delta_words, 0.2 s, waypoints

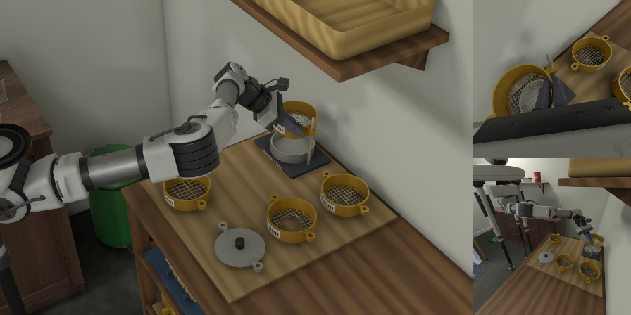R 157 1004 1269, 75 66 -1, -2 0 -100, 6. Camera 1138, 0 65 76, 100 0 0

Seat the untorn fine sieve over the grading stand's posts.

R down 35 tipaway 0 close 6
